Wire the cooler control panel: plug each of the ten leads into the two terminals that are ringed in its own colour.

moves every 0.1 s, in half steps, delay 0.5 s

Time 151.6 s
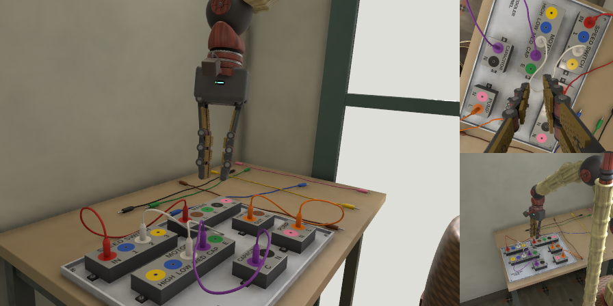C512 R495536399497599486402499518022e585416386

R498498621510466503500
R497498623510466503500
R499500623510466503500
R499502623510468503500
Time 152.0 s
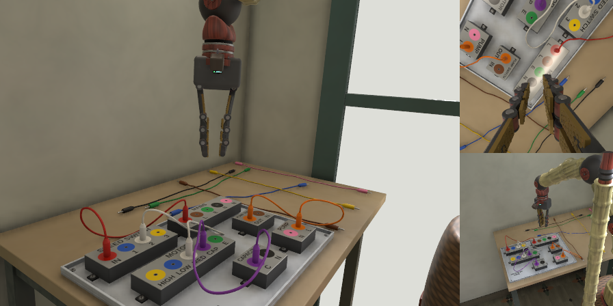C512 R493533425500600498400500492022e583417392

R499500623509468505500
R497500623509466505500
R497500623509466505500
R498506621508468506500
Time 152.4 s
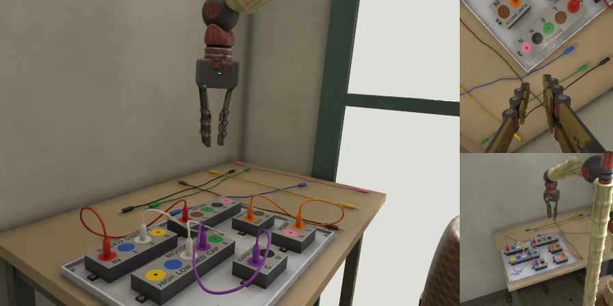C512 R492533451498600504406500467022e580421402

R499522619508468506500
R499538614508470506500
R498560603508472506500
R500578588507476508500
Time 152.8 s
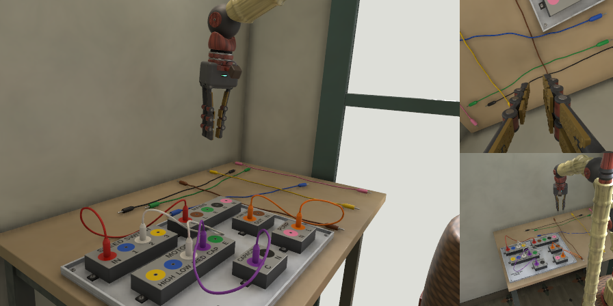C512 R491534478494599509417500445022e577427413

R502590566505482507500
R501588550506486505500
R502574535504490505500
R502552522504492505500
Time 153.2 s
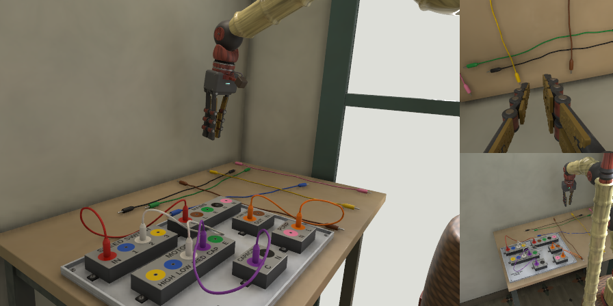C512 R490540503488599511431500427022e574437427

R503528511
hold
hold
hold
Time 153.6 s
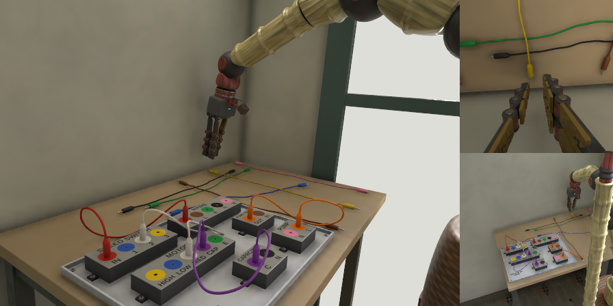C512 R490558517483598512441500419022e572450438

hold
hold
R510506494495500493500
R520518488489500486500
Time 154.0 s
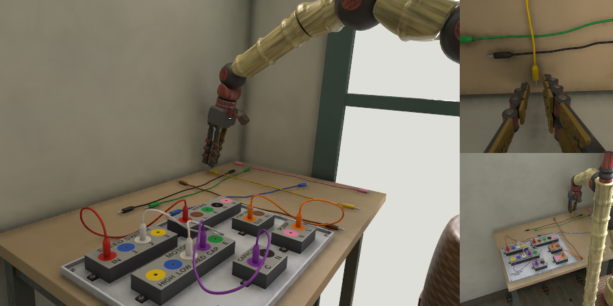C512 R490564519481597513443500418022e571454440

R523526487487500482500
R520524488489500483500
R514522491494500490500
R507520495497500496500
R504510497
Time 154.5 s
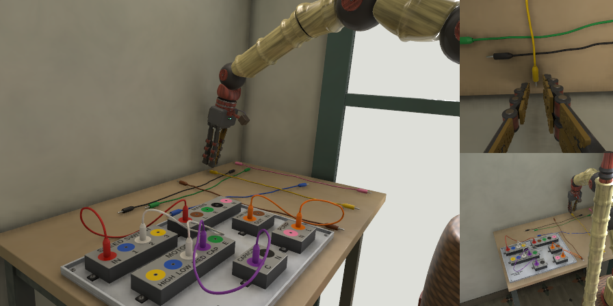C512 R491565519483598512443500418022e570456441

R503506499
hold
R503506499500500500478
hold
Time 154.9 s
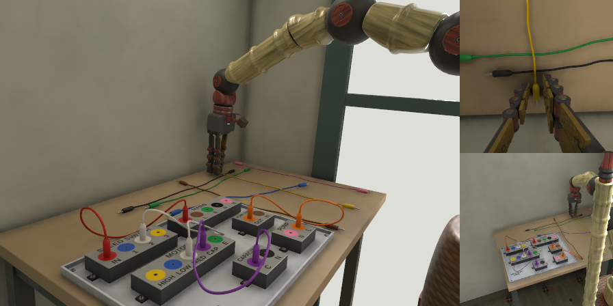C512 R494571516494600504443500418022e567462443

hold
hold
hold
R504506500
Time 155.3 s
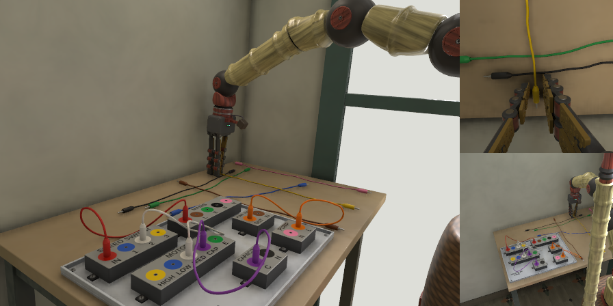C512 R494572516495600503443500418022e567464444

hold
hold
hold
hold
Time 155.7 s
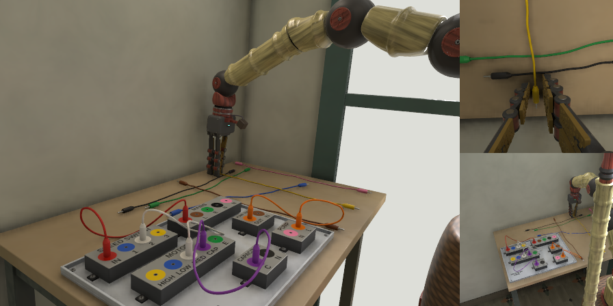C512 R494572516495600503443499418019e567464444

hold
hold
R510464489499496497500
R516422477498490495500
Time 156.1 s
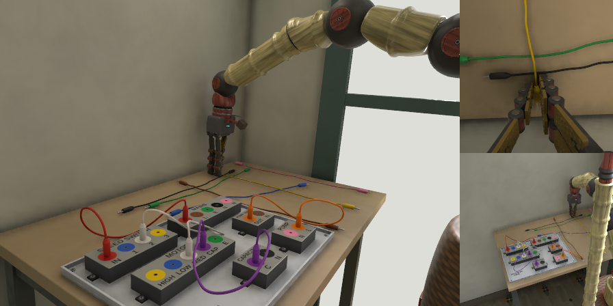C512 R494572516495600503443499418010e567464444

R516384465497486494500
R517376455494484490500
R509382439493480487500
R499398423491474482500
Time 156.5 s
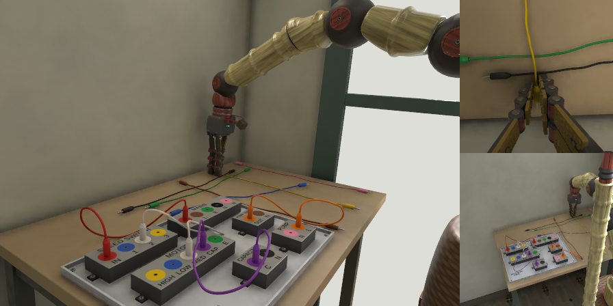C512 R494572516495600503444499417009e567464444

R492424403491466478500
R487448387491462475500
R481472380491462473500
R477486380493462474500
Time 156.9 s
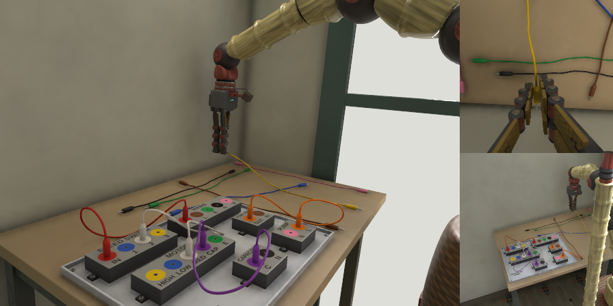C512 R498549508500600500453500412009e570451438

R472494384495462475500
R468496389498462474500
R461496392499462475500
R460496394501462476500
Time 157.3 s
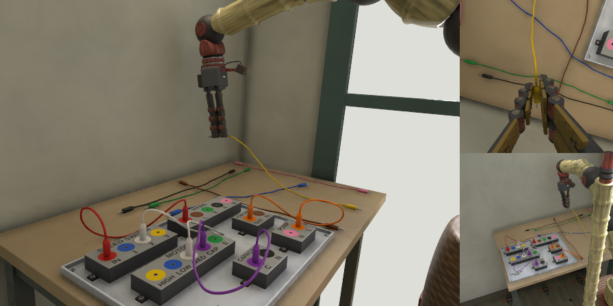C512 R495535486517598497477501403009e567444428

R469496390504462475500
R479496383506464476500
R484496379508464477500
R485496382508464477500
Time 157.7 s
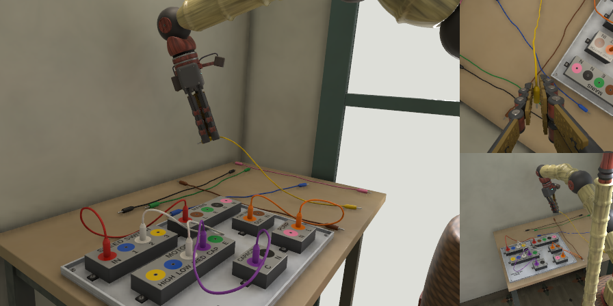C512 R488534461536593502505500400009e557446415

R486502384509464478500
R486512389511464479500
R485526398512466481500
R485540411513470484500
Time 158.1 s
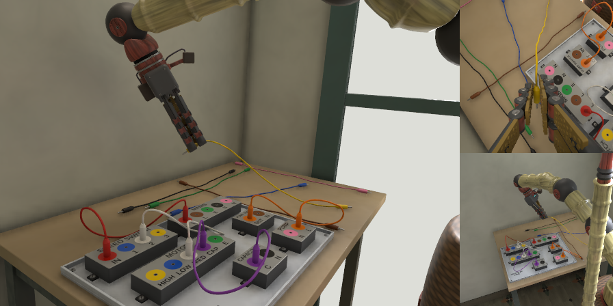C512 R481534437550585518533501406009e547451399

R488556433512472486500
R490566450510476489500
R494562468506482492500
R496548482505488496500
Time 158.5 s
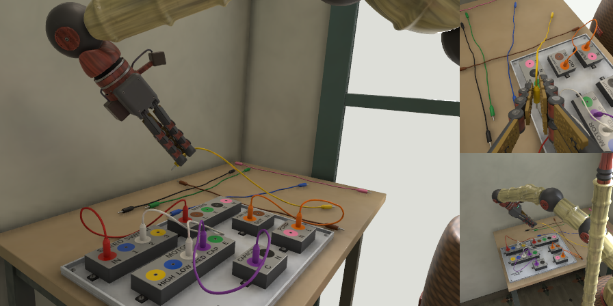C512 R476536411555573540558500419009e541456380

R501526494
hold
R504496500
hold
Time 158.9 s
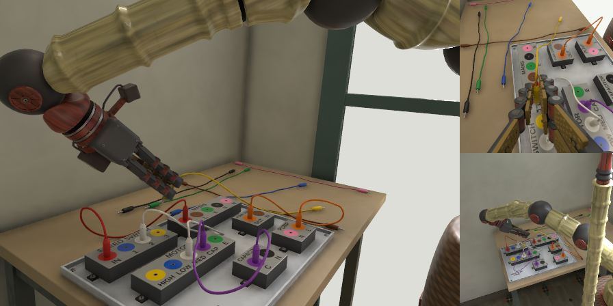C512 R473549397553563556573500432009e536466366

R503498499
R503504495
R505512491
R506512492
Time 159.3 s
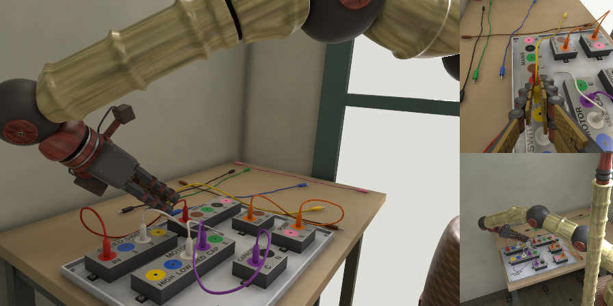C512 R472555396552562559575500434009e534471363

R505508494
R502508496
R503510499
R503506499
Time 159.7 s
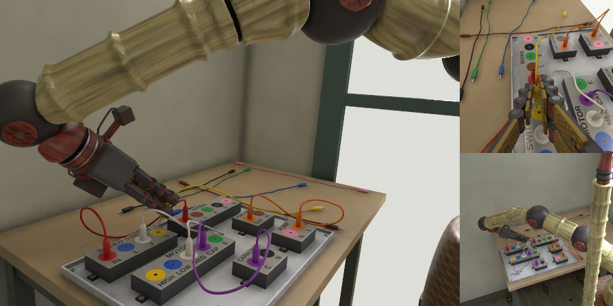C512 R472556395552562559575500434009e534471363

hold
hold
R502500496497500501500
R498500495495500504500
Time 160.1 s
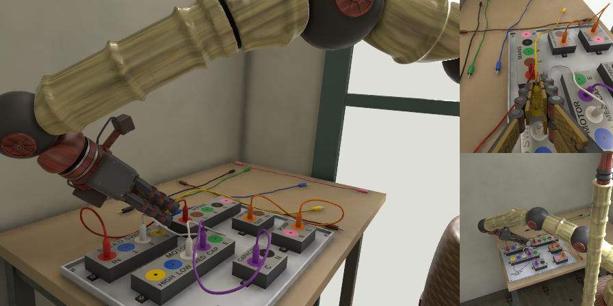C512 R472559393552562559575500434009e533473362

R497500492488500510500
R496498491481500515500
R496498491476500521500
R497500492475500523500
R498500495475500523500
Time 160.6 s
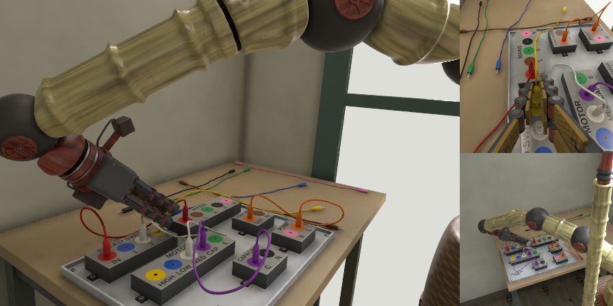C512 R472559394552562559575500434009e533474362

R500500496473500522500
R500500496473500522500
R502500496476500521500
R503498495484500514500
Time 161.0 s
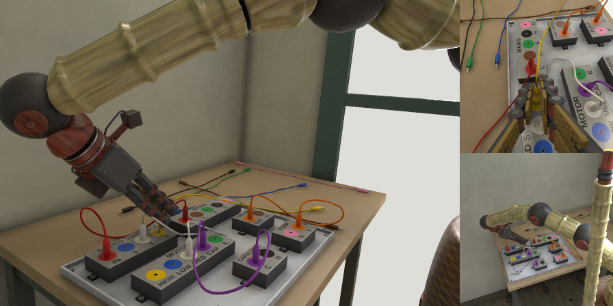C512 R472559393545573552575500434010e536466364

hold
R502496496
hold
hold
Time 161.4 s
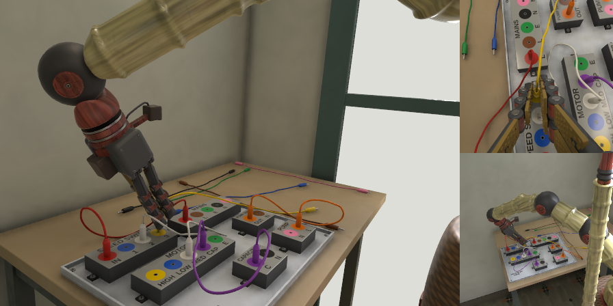C512 R471559392532587537576500435010e544453369

hold
R504496502494500503500
R504500505488500505500
R504504505
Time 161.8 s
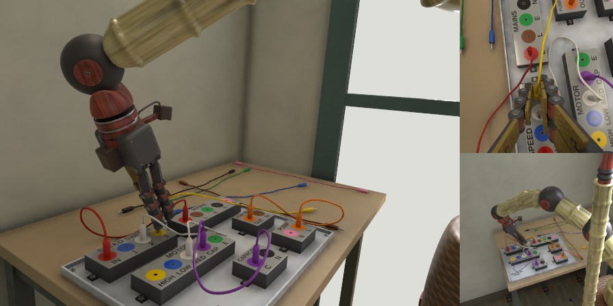C512 R471560392527591531576500435010e546449371

R505510503
R506516501
R508518502
hold
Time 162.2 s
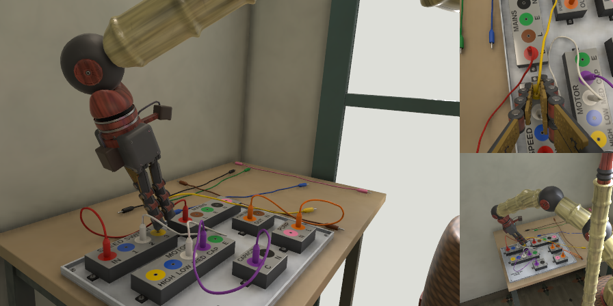C512 R471560392526592530576500435010e547448371

R508516502
hold
hold
R508512502
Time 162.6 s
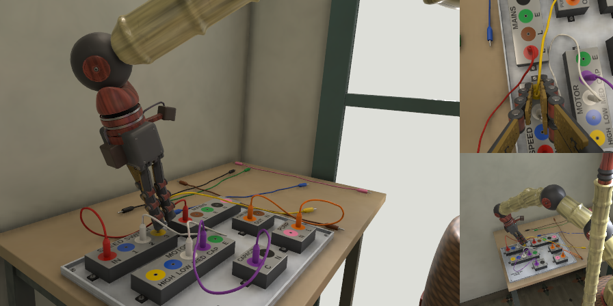C512 R471560392524593527576499435009e548447373

R510514503
hold
R510512503
R504504500
R503496499
R501494498
